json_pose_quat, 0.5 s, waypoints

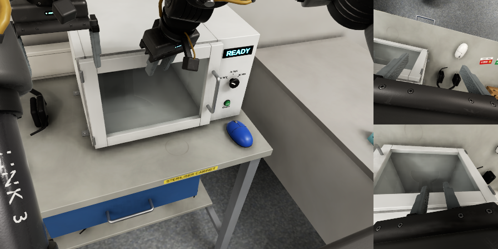R 644 18 1062, 41 13 -90, -30 95 0, 32. L 596 216 1130, 0 0 -100, 0 100 0, 110. Camera 72 207 1450, 66 -32 -68, -37 -93 8
{"right": {"position": [0.644, 0.018, 1.062], "rotation": [0.220, -0.148, 0.964, 0.035], "gripper": 0.032}, "left": {"position": [0.596, 0.216, 1.130], "rotation": [0.001, 0.000, -1.000, 0.000], "gripper": 0.110}}

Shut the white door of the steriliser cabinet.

{"right": {"position": [0.583, 0.018, 1.081], "rotation": [0.217, -0.147, 0.964, 0.035], "gripper": 0.075}, "left": {"position": [0.595, 0.216, 1.131], "rotation": [0.000, 0.000, -1.000, 0.000]}}
